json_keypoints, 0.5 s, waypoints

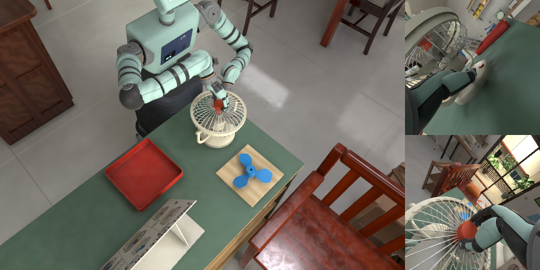R 491 -90 217, 0 0 -100, 100 -2 0, 36, tips 13 15 105, 19 63 105, 3 63 105. L 429 -9 9, 21 -32 -92, -49 78 -39, 14, tips 41 -72 67, 19 -97 101, 3 -100 102. Base. Camera 1000 -688 1230, -38 37 -85, 69 72 1
{"right": {"points": [490.4, -90.0, 336.9, 463.0, -89.5, 216.8, 518.9, -90.6, 217.0], "thumb": [13.0, 14.7, 104.7], "index": [18.6, 63.1, 105.2], "middle": [2.9, 63.3, 105.2]}, "left": {"points": [403.4, 29.4, 119.6, 420.7, 4.0, 2.4, 437.6, -22.7, 15.7], "thumb": [41.3, -71.7, 66.7], "index": [18.5, -97.0, 100.8], "middle": [3.5, -100.2, 101.9]}, "base": [0.0, 0.0, 0.000]}

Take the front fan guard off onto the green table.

{"right": {"points": [491.8, -90.2, 346.3, 471.9, -89.9, 226.2, 512.2, -90.6, 226.3], "thumb": [17.9, 59.3, 83.6], "index": [16.7, 30.7, 92.3], "middle": [3.7, 43.8, 98.4]}, "left": {"points": [406.7, 25.2, 110.8, 424.1, -1.1, -5.4, 434.1, -17.0, 1.4], "thumb": [40.9, -71.5, 67.0], "index": [18.6, -86.8, 105.1], "middle": [4.6, -86.0, 106.3]}, "base": [0.0, -0.2, 0.000]}
